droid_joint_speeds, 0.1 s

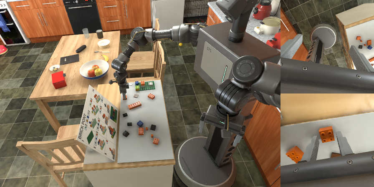R joints 81 43 -118 73 -55 3 -45, 545 -434 44, 0 0 -100, -22 -97 0, 41. L joints 153 51 -121 135 -80 41 -153, 350 339 462, 0 0 -100, 64 -77 0, 110. Torso joints 884. Base. Camera 701 633 1078, -19 -70 -69, -94 33 -8

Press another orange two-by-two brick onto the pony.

[-0.08, -0.04, 0.00, -0.08, 0.07, 0.00, -0.03, 0.62, 0.01, 0.01, 0.00, 0.01, 0.00, 0.00, 0.01, 0.00, 0.000, 0.000, 0.000, 0.00]
